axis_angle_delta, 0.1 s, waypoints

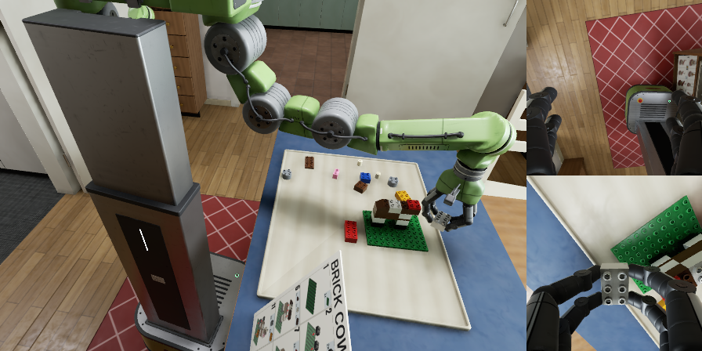R 49 -756 977, 0 -1 -100, 40 92 -1, 25, tips 18 -19 145, 18 21 146, -18 21 145, -18 -20 145. L 490 357 997, 0 0 -100, 0 -100 0, 126, tips 18 74 147, 18 -74 147, -18 -74 147, -18 74 147. Base. Camera -614 -493 1580, 72 23 -65, 32 -95 1

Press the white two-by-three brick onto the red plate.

right position: 1.1 1.4 1.5; rotation: 0.03 -0.01 -1.00 13.8; gripper: 1.0; thumb: 0.0 3.0 -1.6; index: 0.0 -4.3 -2.7; middle: 0.0 -4.2 -2.6; ring: 0.0 4.2 -2.5
left position: 0.0 0.1 -0.1; rotation: -0.86 -0.51 -0.02 0.1
base: 0.0 0.0 0.0
